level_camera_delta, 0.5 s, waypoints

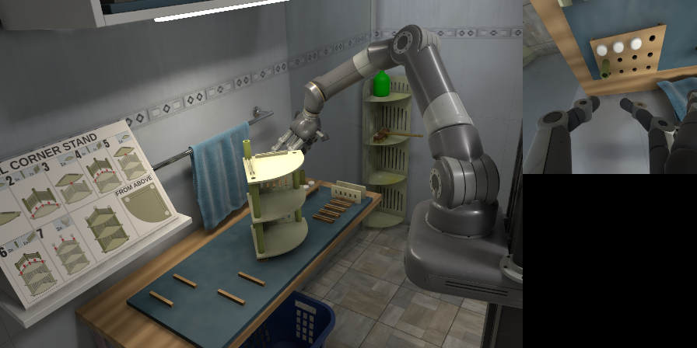R 88 613 1518, -26 91 33, -79 0 -62, 34, tips 0 -30 176, 30 124 157, 0 28 179, -30 122 159. Base. Camera 802, -4 42 91, 100 9 0

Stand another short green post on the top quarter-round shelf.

R511552506501501500501t500499500i500500500m500500500r500504496 B500500500
